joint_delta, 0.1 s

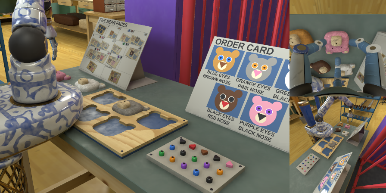R joints -54 41 6 84 -6 56 92, 341 454 108, 1 0 -100, 87 -50 1, 63, tips 0 -40 147, 34 20 146, -33 20 147. Torso joints 580. Base. Camera -309 -895 488, 64 67 -38, 72 -69 0

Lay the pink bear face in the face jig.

R501500500502500498498499t500501499i499500500m501500500
